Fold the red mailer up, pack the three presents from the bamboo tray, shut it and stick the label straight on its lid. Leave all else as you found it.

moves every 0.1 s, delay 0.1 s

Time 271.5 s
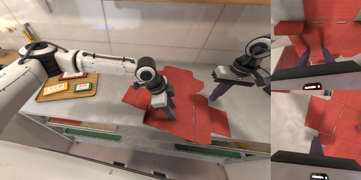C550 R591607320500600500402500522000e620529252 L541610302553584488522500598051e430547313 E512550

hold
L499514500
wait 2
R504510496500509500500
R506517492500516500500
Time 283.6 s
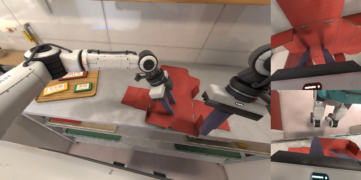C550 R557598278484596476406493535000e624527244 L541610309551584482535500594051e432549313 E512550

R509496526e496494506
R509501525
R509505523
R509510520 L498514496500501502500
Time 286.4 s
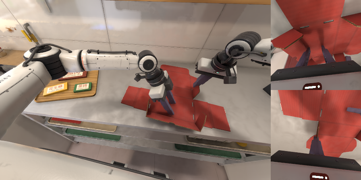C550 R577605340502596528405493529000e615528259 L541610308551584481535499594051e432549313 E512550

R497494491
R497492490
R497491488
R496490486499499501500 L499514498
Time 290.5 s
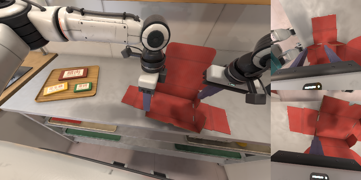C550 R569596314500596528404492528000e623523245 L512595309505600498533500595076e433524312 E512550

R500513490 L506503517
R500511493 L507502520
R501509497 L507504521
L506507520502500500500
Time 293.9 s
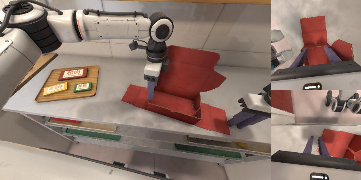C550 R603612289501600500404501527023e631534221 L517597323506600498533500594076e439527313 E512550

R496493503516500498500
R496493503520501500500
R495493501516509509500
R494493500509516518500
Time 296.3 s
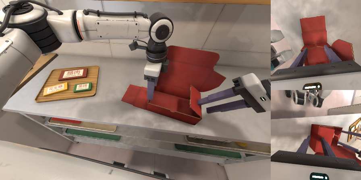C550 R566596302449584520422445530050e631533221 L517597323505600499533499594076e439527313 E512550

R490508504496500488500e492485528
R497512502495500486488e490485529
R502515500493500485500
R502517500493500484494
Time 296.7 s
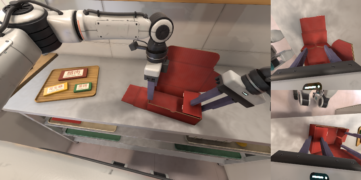C550 R562599304464592514414461533038e628527233 L517597323506600499533499594076e439527313 E512550

R503517500494500484500
R502519500494500485495
R503517500494500486496
R502514500495500488500
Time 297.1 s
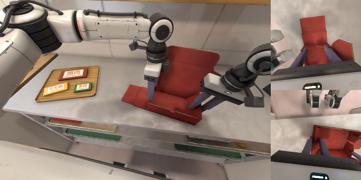C550 R562605304487599505407486535028e621521247 L517597323506600499533499594076e439527313 E512550

R505508499497500492500
R507502498499500496472
R506499499
R505498499
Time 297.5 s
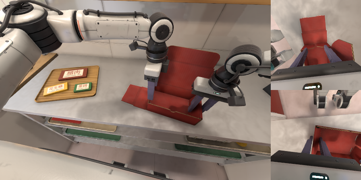C550 R563608303499600501406499535030e617519254 L517597323506600499533499594076e439527312 E512550

R505497500
R505496500
hold
hold
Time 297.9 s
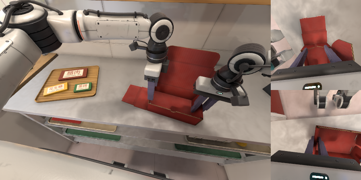C550 R565607303500600500406500535009e617519253 L517597323506600499533499594076e439527313 E512550

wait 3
L497514499
hold
hold
R498500503500500501509
R498501503
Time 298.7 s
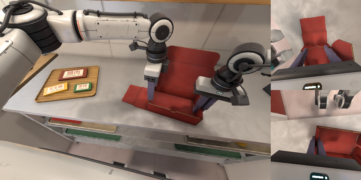C550 R565607302501600500406501535008e617519253 L517597323506600499533499594076e439527313 E512550

R498503502
R498505502
R498505502
R498506502
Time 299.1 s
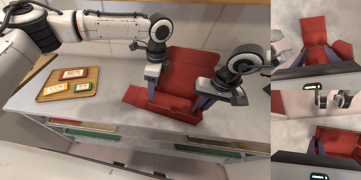C550 R565608303501600500406501535009e617519253 L517597323506600499533499594076e439527313 E512550

R498508502500500501509
R498508502
hold
hold
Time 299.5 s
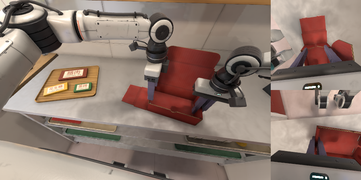C550 R565609303501600500406501535010e617520254 L517597323506600499533499594076e439527313 E512550

hold
R500501501500500500500
hold
hold
hold
R500501501500500500515
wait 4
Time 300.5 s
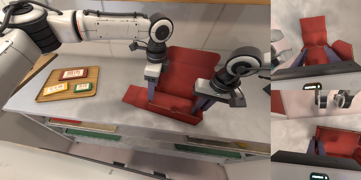C550 R565609303501600500406501535013e617520253 L517597323506600499533499594075e439527313 E512550

hold
R499495501
R497483501500500501500
R497473500
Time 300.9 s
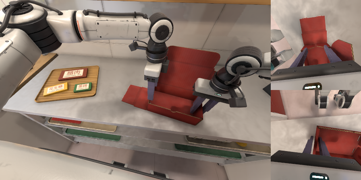C550 R565608303501600500406501535024e617520253 L517597323506600499533499594075e439527313 E512550

R499470500
R500473501500500500495
R500482501
R500490501499500500475
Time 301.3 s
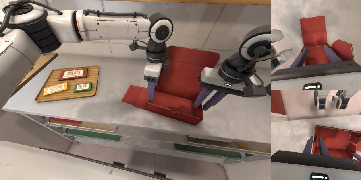C550 R564596302500600501406500535024e618516250 L517597323506600499533499594075e439527313 E512550

hold
hold
hold
R500503501
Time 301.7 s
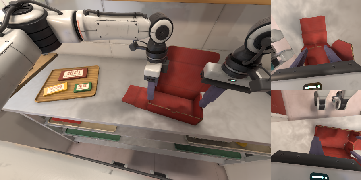C550 R564593302500600500406500535000e617515250 L517597323506600499533499594075e439527313 E512550

R500507501
R500510501
R500511501e499501502
R500511501e499499501 L496508499500500501460
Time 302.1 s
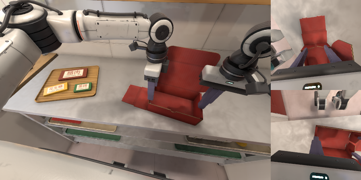C550 R564595302500600500406500535000e617516251 L517597323506600499533499594075e439527313 E512550

R501514501e500503502 L493493500500498502460
R501515501 L488482502499490502460
R502515501 L482483508500473501500
L473494512499460501467
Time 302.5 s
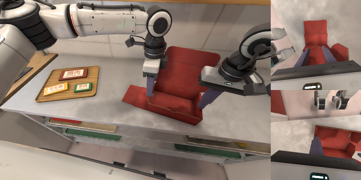C550 R564596303500600500406500535000e617515251 L513592324505600499520500598046e437525313 E512550

L469500513499456501500e475494497
L469501513498456502500e476491495
L469501513498455502500
L468503513499455502500
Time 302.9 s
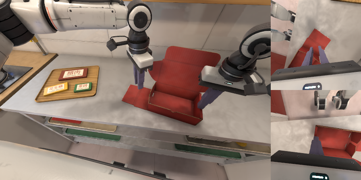C550 R564596303500600500406500535000e617515251 L499591329503600500454501589024e426521311 E512550

L469505512499456502500
L470510513499461502500
L469522514499475502500e478507495
L470532513499489501500e480511496
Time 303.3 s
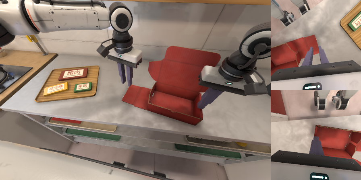C550 R564596303500600500406500535000e617515251 L485594334501600501411500546024e415521309 E512550

L476533511499498501500
L485528508500503500500
L493517505
L498507503
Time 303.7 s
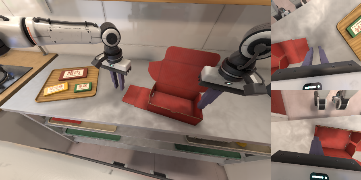C550 R564596303500600500406500535000e617515251 L476607338501600500410500543024e408527307 E512550

L500503502
hold
hold
L502508499
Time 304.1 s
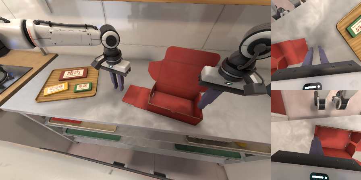C550 R564596303500600500406500535000e617515251 L475608338501600501410500543024e408528307 E512550

L504515498
L505514498
L505509499
L506505499
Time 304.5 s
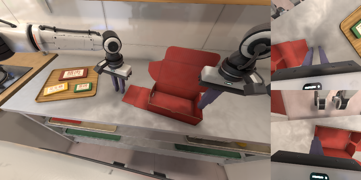C550 R564596303500600500406500535000e617515251 L476613337500600501410500543024e409530308 E512550

L507503499
L508502499
L507502499
L505498499504500498500
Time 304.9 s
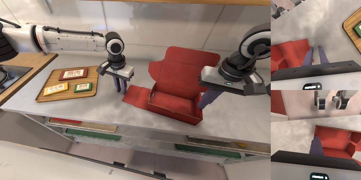C550 R564596303500600500406500535000e617515251 L479613336500600501410500543024e410530309 E512550

L505495500509500496500
L504494501513500491500e477494489
R501515501 L504494500515498487500
L504493498506490483500
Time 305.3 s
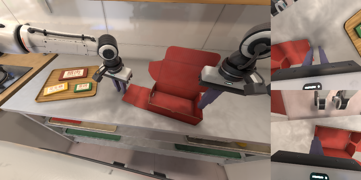C550 R564596303500600500406500535000e617515251 L479611336509598517409501542024e405528306 E512550

L504494496494485481500
L506493496488489480500
L508490497485496478500
L510487496484501478500
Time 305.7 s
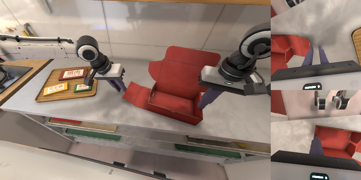C550 R564596303500600500406500535000e617515251 L480607334534593513408530525024e391532298 E512550

L513485496484503480500
L516482496487505487500
L518479496491507493500
L521479495495510498500e518493514
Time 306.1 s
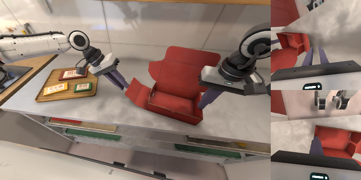C550 R564596303500600500406500535000e617515251 L486599332555583491420556521024e387538295 E512550

L524480494497512500506e525490518
L526486493498508501500
L526493492500503501513
L527499492
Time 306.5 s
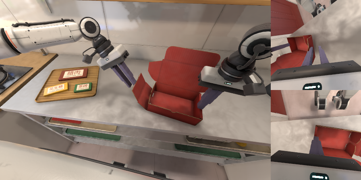C550 R564596303500600500406500535000e617515251 L496592329554582480423557529024e396535302 E512550

L527503492500500500519
L526507492
L524510493500500500507
L519511494e513500506
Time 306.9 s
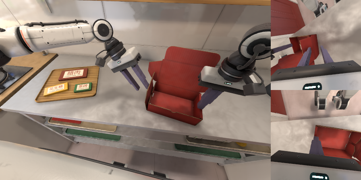C550 R564596303500600500406500535000e617515251 L507593324553582480423557529050e403535306 E512550

L516510496e512498505
L516508496500500502500
L516508496501500504500
L518506495502500506500
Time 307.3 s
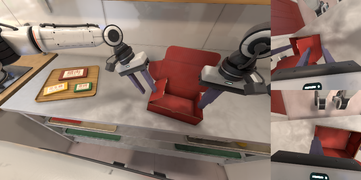C550 R564596303500600500406500535000e617515251 L514596322552583480422555530049e409534308 E512550

L517504495503500508494
L511508497504500511500
L504513500505500514488
L500516502506500516500
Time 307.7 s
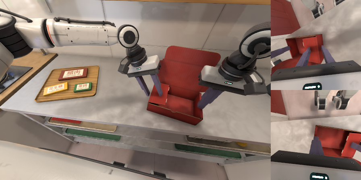C550 R564596303500600500406500535000e617515251 L519598320540591485415543532050e419529311 E512550

L498516503506500517490
L498517503506500517500
L498519502505500516497e536491500
L498517502505500514500e531491498
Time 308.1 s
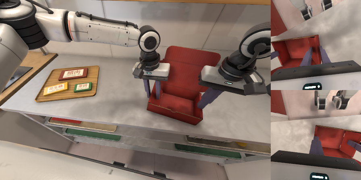C550 R564596303500600500406500535000e617515251 L519604320516599494408517535030e433524312 E512550

L498515503505500512496
L496508504503500509500
L494503504501500505474
L493502504
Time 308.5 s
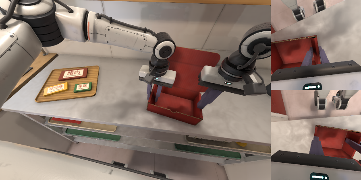C550 R564596303500600500406500535000e617515251 L518608320501600500407501536024e445521311 E512550

L495501504
L498500502
L500499501
L500498501
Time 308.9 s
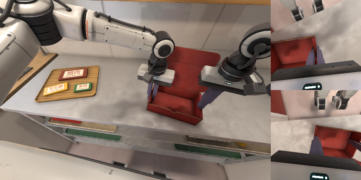C550 R564596303500600500406500535000e617515251 L516607321500600500406500535008e444520311 E512550

hold
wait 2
L501501501500500499509
L501502501
L501503502
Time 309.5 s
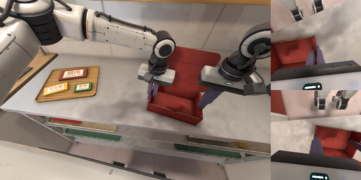C550 R564596303500600500406500535000e617515251 L516607321500600500406500535008e445520311 E512550

L501504502
L500506501
L500508501
L500509501
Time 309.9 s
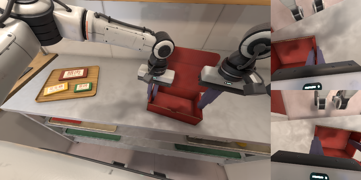C550 R564596303500600500406500535000e617515251 L516607321500600501406500535009e444521311 E512550

L500509501499501501509
hold
L501506501499500500500
R502515500
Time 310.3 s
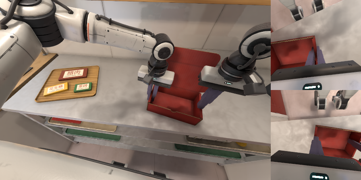C550 R564596303500600500406500535000e617515251 L516609321500600500406500535010e445521311 E512550

hold
L501501501
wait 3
L501501501500500500515
hold
hold
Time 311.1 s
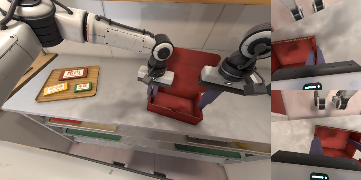C550 R564596303500600500406500535000e617515251 L516609321500600500406500535009e444522311 E512550

hold
hold
L500491501
L500478500
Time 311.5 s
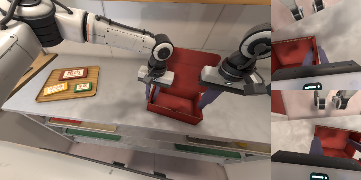C550 R564596303500600500406500535000e617515251 L516608321500600500406500535024e444522311 E512550

L501471500
L501471500499500501495
L500478501
L500486501
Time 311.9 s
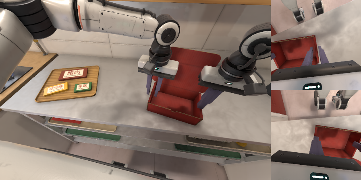C550 R564596303500600500406500535000e617515251 L516596320500600500406500535024e443516310 E512550

L501494502500500500500
hold
L501501502500500500480
hold
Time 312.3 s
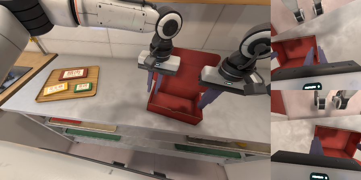C550 R564596303500600500406500535000e617515251 L516593320500600500406500535009e443515310 E512550

L501502501
L501505501e501498499
L500509501
L501511501
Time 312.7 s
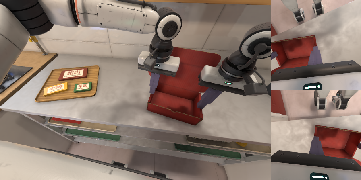C550 R564596303500600500406500535000e617515251 L516594320500600501406500535000e443514309 E512550

L501513502
L501512502
L500515502
L500516502
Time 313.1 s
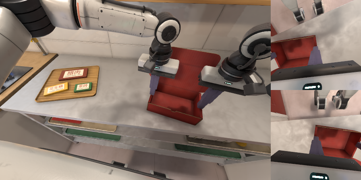C550 R564596303500600501406500535000e617515252 L516596321501600501406500535000e443515310 E512550

hold
hold
hold
hold
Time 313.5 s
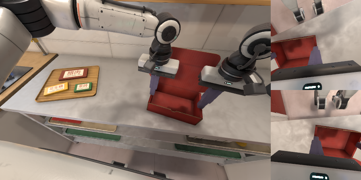C550 R564596303500600501406500535000e617515252 L517596321501600501406500535000e443516310 E512550

R504497499 L495497504499501501500
R508480499499503501530 L486481508499504501500
R519473499499518503500 L466476515500512499500e466488497
R530478496498534505500 L446483520501521499500
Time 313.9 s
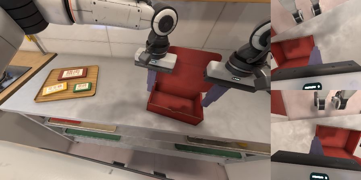C550 R566590302499600500408499540000e618514248 L511590322500600499409500540000e440514309 E512550

R538487497496542507500e517505469 L438493526500524500500
R541491499496544508500e515507469 L437497527500524501540
R542491499497543507500e514509469 L436500525500520501540
R542491498497543507500e511510473 L436503524500515501540
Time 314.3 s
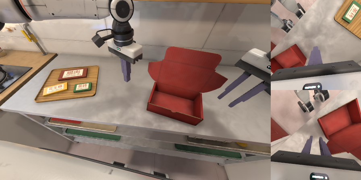C550 R584584301487599499452494587030e625516235 L484587334501600500428500570000e416514306 E512550

R542492499496543507500 L436506525500513501540
R541492500496542506500 L436507525500513501540
R536494500497536505500 L436507525500512501540e468510483
R528495500498528504500 L436508524500512501540e473509484
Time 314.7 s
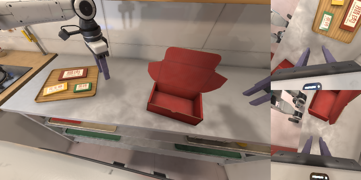C550 R602580300477597506516498599030e629521223 L455589345501600500444501583065e397520300 E512550

R516497500499516502500 L437507525501513501525e478508486
L437508525501513501500
R500501500 L436508525500512500500
L436508525500512500500
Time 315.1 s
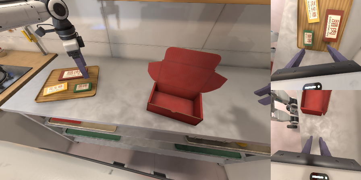C550 R608579300476597509535500594030e630523219 L427593356501600500461501592100e386524293 E512550

R500501500500500500500 L438510524501512501500
L442514523501511501500e501505501
L455520518501507501500
L471522512
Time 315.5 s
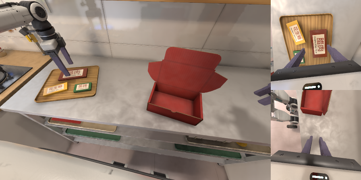C550 R608579300476597510535500594030e630523219 L400598366501600499477501597100e385528292 E512550

L486516507
R500500500 L495507504
L499502502
hold
